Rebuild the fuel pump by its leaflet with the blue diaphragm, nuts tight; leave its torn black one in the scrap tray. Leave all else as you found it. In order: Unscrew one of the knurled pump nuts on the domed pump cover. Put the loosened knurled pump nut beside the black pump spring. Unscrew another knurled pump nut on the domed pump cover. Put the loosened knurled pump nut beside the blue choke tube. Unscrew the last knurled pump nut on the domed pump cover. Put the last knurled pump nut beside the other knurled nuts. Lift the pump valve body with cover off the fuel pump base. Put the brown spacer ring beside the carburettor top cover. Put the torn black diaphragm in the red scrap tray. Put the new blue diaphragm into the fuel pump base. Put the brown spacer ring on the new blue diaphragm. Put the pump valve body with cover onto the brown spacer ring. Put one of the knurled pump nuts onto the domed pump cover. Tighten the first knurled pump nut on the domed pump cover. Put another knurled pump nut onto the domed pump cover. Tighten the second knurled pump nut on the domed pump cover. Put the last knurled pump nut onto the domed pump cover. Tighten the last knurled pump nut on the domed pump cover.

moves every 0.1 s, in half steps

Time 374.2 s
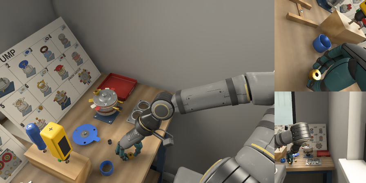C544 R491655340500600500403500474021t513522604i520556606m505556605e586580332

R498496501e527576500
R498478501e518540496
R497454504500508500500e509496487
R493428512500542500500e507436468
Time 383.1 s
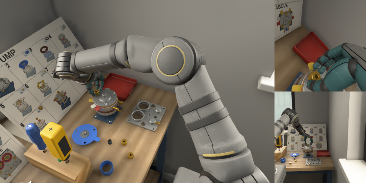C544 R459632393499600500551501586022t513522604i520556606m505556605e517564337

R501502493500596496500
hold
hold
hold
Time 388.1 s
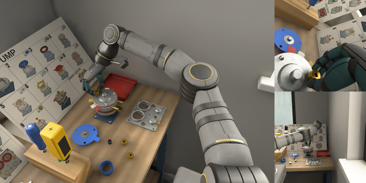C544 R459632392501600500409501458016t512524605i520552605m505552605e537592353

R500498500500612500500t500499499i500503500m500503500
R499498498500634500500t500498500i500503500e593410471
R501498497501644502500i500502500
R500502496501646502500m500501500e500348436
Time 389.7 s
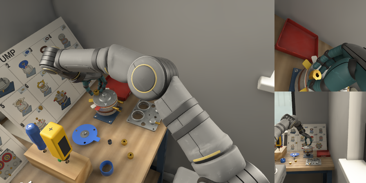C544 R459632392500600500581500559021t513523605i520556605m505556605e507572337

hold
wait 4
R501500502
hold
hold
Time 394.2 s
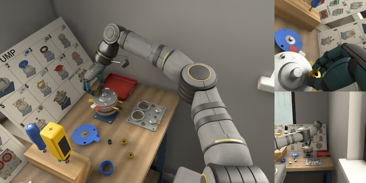C544 R459632392500600500411500454015t514525605i520553606m505552605e537592353

R500498500500612500500t500498500i500503500m500502500e603448489
R500498500500634500500t500497500i500504500m500504500
R500498496500644500500m500502500
R500502496500646500500e495344434
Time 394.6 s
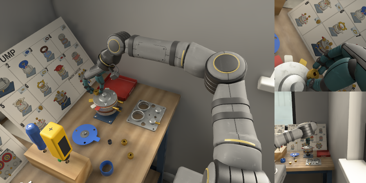C544 R459632393502600500402502519021t514522605i520557606m505556605e551580350

R500504496501644502500m500501500
R501502497501644502500t499500499i500499499
R501496502502646504500e390408426
R500494504503650501500
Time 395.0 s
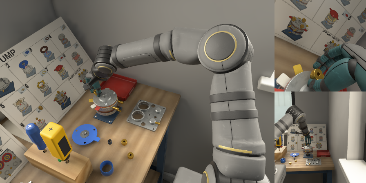C544 R459633391501600498445502584020t513523604i520556605m505556605e540557338

R498494505504652500500e389498477
R497494504505652497500
R498496501505652497500
R499498498503650496500e383580509
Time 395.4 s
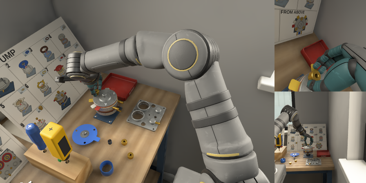C544 R459632393499600499526501597022t513522604i520556605m505556605e522559335

R498498496502646495500
R500500496500608496500t500501500
R501502493500564496500
hold
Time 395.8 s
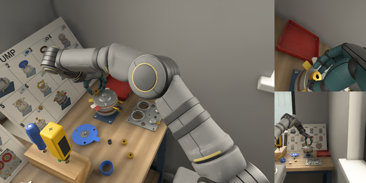C544 R459632392499600500580500560022t513522604i520556605m505556605e507572336

R501500497
hold
hold
hold
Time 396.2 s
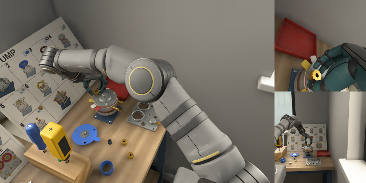C544 R459632392500600500582500558021t513522604i520556605m505556605e506573336

Rt500504500i500497500m500495500
hold
Rt500504500i499497500m500495500
Rt500499500i499497500m500495500
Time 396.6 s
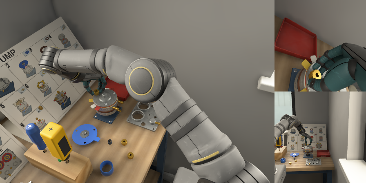C544 R459632392500600500582500558015t513525605i520553605m506552605e506573336

Ri500497501m500499500
Ri500497501
Ri500495500m500501499
Ri500493500
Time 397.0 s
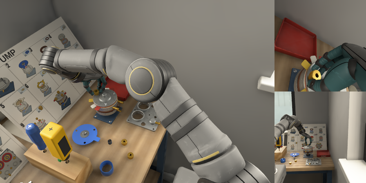C544 R459632392500600500582500558015t513523604i520550606m506552605e506573336

Rt500504499i500497499m500497499
Rt501510498i499495498m500495499
R499500498t501515496i498493497m499493498
Rt501512497i498494497
R500498500500482500500t501510497
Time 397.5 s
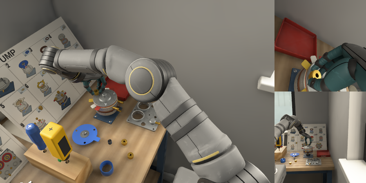C544 R459632392500600500582500558012t513525604i520549606m505550605e506573336

R500498500500446500500m500495498
R500498500498410501500e572428499
R500498500499388503500t500510497
R500498500499380503500t500512497i499493498m500494498
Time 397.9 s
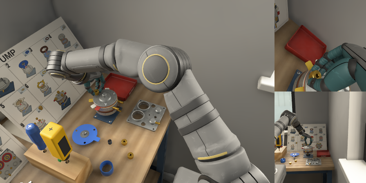C544 R459632392500600500554500584012t513525604i520549605m505550605e515564336

R501498497501376502500t500514496m500494497e595440490
R501498497500376500500t500516495i499493497m500493497
R502498499500376500500
R502498499498376501500t500515495i498492497e593492513
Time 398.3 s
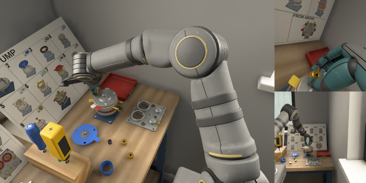C544 R459632392501600500488500599011t513526604i521549605m505550605e529555334

R502498499499376503500
R500498500499376503500e604556555
R501498502500376504500
R502496504500376504500
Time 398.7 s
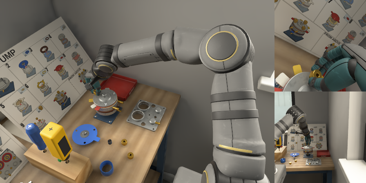C544 R459632392502600500427502568011t513527604i520549605m505551605e545561341

R502496504500376504500
R500496504500376504500
R502498504499376503500
R502498504497376504500e432604535
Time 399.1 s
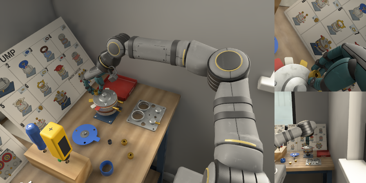C544 R459632392501600501400501507011t514526604i520549605m505550605e551582351

R502500504498374501500t498514495m500492496
R501500502496392502500
R500500500498428501500
hold
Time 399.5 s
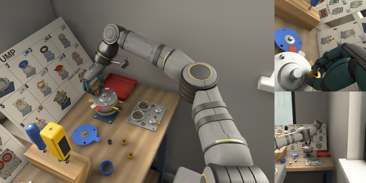C544 R459632392500600501414500448011t514526604i521550606m506550605e535592353

hold
hold
hold
R501500502497504499500t498511497i498493498m499494497
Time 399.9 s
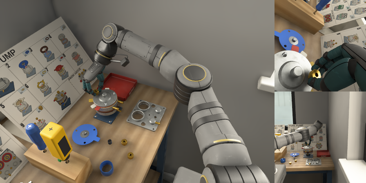C544 R459632392500600501417500444011t514526604i521550606m506550605e533592353

R501498502497510499500t499504499i499497499m500498499
R501498502497526499500t500499500i500501500m500501500
R501498502499546498500t500499500i500501500
R501498502499582498500t500499500i500502500m500502500e592474498
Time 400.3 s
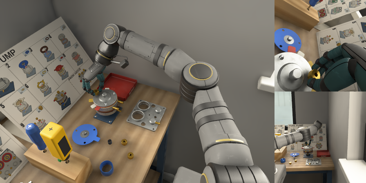C544 R459632392500600500410500457015t514524604i521552606m506552605e537591353

R500498500500614500500t500498500i500502500m500502500
R500498500500636500500t500497500i500502500m500503500
R501500497499646503500i500502499e552370451
R500504496498646501500t500499500i500504500m500502500
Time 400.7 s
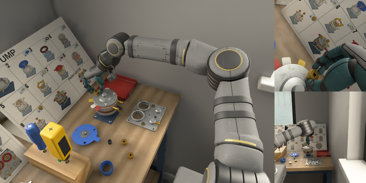C544 R459631392502600501404501529020t514522604i521554606m506555605e551579350

R500506496498646501500t499501500i500503500m500502500e441344417
R501504497500646500500i499501500
R501498502503648501500e389408425
R502494504505650502500
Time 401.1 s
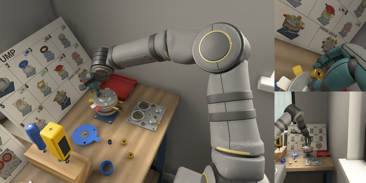C544 R459633391501600498454503589021t512523604i520556606m506556605e539557337

R501492506505652502500
R500492504506652499500e390528493
R499494503504652498500e389558509
R498498501503652496500
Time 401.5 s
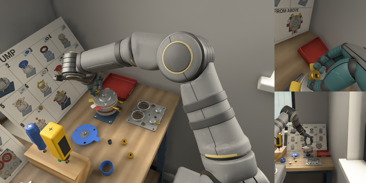C544 R459632392498600499536501593022t512522604i520556606m506556605e522558335

R499500498500646496500
R499502494500608496500
R501502493500564496500
R502500495
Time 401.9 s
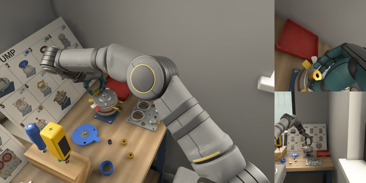C544 R459632392499600500581501559021t512522604i520556606m506556605e507571336

hold
hold
hold
Rt500505500i500494500m500495500
hold
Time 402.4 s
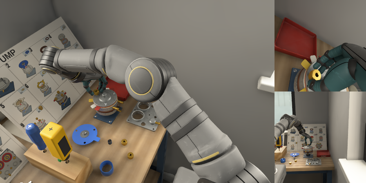C544 R459632392500600500582500558019t513523604i520555606m506555605e506572336

Ri500494500m500495500
Rt500499500i500495500m500495500
Rt501505499i500496499m499498499
Rt501512496i499494497m499496497
Rt502519494i498493497m499494497
Rt501515496i499494498m500495498
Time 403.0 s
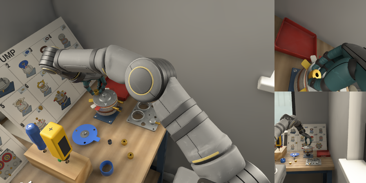C544 R459632392500600500582500558012t513526604i520550605m505551605e506572336

R500498500500482500500t501511497i499494498m500496499
R501498502500446500500t500510497m500496498e546456503
R501498502500410500500
R501498502501388502500
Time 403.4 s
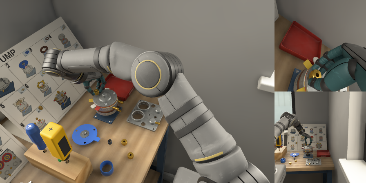C544 R459632392500600500567500574012t513526604i520550605m505551605e511567336

R500498500501378502500t501513496
R500498500498376501500t501515495i499494498m500495498e594438488
R500498500498376501500t502517495i498493498m500494498
R500498500498376501500
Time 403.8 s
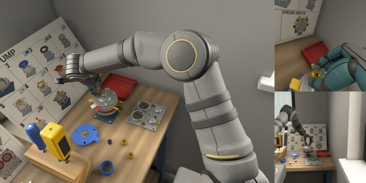C544 R459632392500600500505500600012t512526604i520550605m505551605e525556334

R500498500499374503500e593490513
R500500500499374503500i499492497
R500500500501374502500e605554554
R499498503502376504500
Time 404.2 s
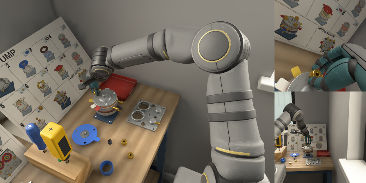C544 R459632392502600499440502580011t513527604i520550605m505551605e540557337

R499496503500376504500t500514495m500493497
R499496503500376504500
R499496503500376504500
R499498503500374504500e477630549
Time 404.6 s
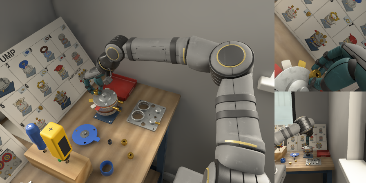C544 R459632392502600500403502524012t513526604i521550605m506551605e551576349

R499498503497374504500
R499500503497374504500
R500500500496392502500
R500500500499428503500
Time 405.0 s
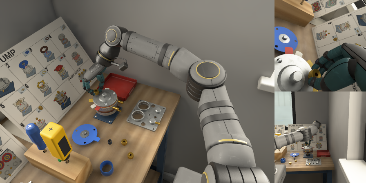C544 R459632392500600501410501457012t513527604i521551605m506551605e539591353

hold
hold
hold
R498500501499500498500
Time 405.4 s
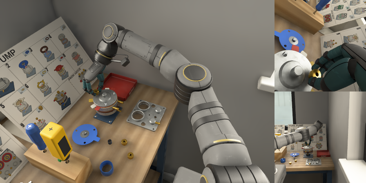C544 R459632392500600500417500444012t513527604i521551605m506551605e533592353

hold
hold
hold
R500498500500504500500t500512496i498493498m500495498
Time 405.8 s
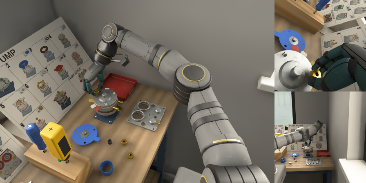C544 R459632392500600500417500444012t513527604i521551605m506551605e533592353

R500498500500510500500t500505499i499497499m500498499
R500498500500526500500t500499500i500501500m500501500
R498498501500546500500t500499500i500501500m500501500
R498498501500580500500t500499500i500502500m500502500e590472497
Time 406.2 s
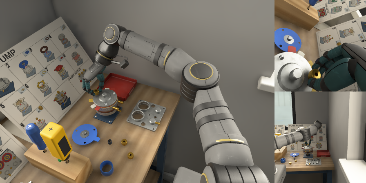C544 R459632392500600500409501458015t513525605i521553606m506552605e537591353

R500498500500612500500t500498500i500502500m500502500
R499498498500634500500t500497500i500503500m500503500e590410470
R500500496499644503500
R499502494499646503500t500499500i500502500
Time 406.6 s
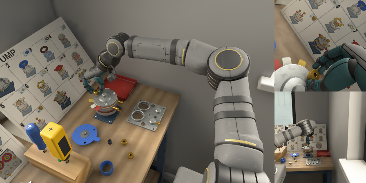C544 R459632392502600500404502529021t513522605i521556606m506555605e551578350

R500504496499644503500m500501500e437342415
R502502499500644500500i499501500
R502496504503648501500i499500500e386412424
R500494504504650500500
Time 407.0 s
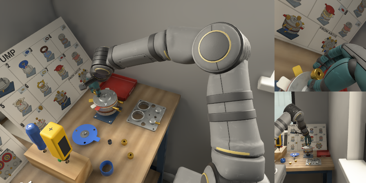C544 R459633391501600497455503589021t513523604i520556606m506556605e539556337

R500492504506652499500
R498492505506652499500e390530493
R499494503505652497500e388558507
R499498498503650496500
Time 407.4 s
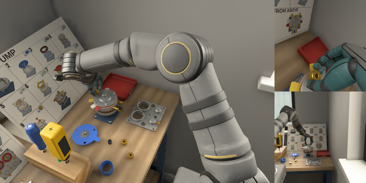C544 R459632393499600499536501593022t513521605i520556606m506556605e521558334

R498498496502644495500
R499500494500608496500t500501500
hold
hold
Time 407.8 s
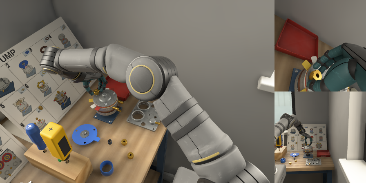C544 R459632392499600500580500559021t513522605i520556606m506556605e507571335

R501500497499508498500
hold
hold
hold
Rt500506500i500494500m500495500
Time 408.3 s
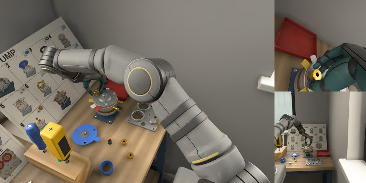C544 R459632392500600500582500558021t513522605i520556606m506556605e506572335

hold
Rt500506500i500493500m500495500
Rt500502499i500498499m500499499
Rt500508497i499496498m499497498
Rt501514495i499493497m499494497
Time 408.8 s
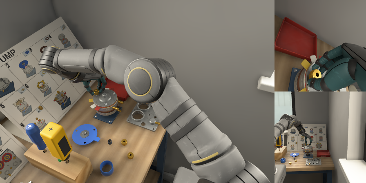C544 R459632392500600500582500558013t513526605i520551605m505552605e505572335

Rt501518494i498491497m499492497
hold
R501498502500482500500
R501498502501446502500e545452501
R501496502501410502500
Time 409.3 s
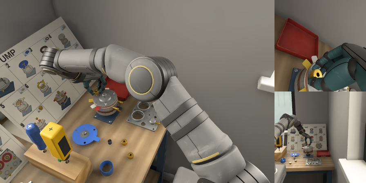C544 R459632392500600500576500565011t513527604i520550605m505551605e507570335

R502496499501388502500
R502496499500378500500e594426488
R502498499500376500500
R502498499500376500500
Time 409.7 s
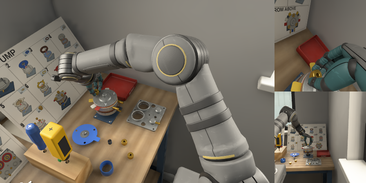C544 R459632392500600500522500597011t513527604i519550605m505551605e521558334

R502498499499376503500
R500498500499376503500e593490513
R500498500499374503500
R500498500501374502500
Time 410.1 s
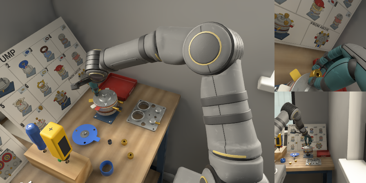C544 R459632392501600499455501589011t513527604i520550605m505551605e536554335

R499496503502374504500e606592574
R499496503500376504500
R500494504500376504500
R500496504500376504500
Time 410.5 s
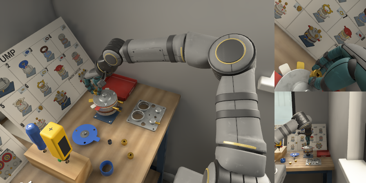C544 R459632391502600500409502540011t513527604i520550605m505552605e550570346

R500496504500374504500t499516494
R499498503497374504500
R499498503497374504500
R498498501497392504500
